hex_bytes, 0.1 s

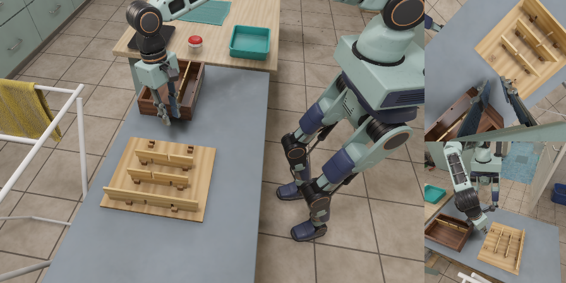R -108 603 615, 14 99 -10, -61 1 -79, 30. Base. Camera 720, 2 76 65, 100 -2 0

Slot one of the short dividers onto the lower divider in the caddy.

87292580B824776685C85800800800
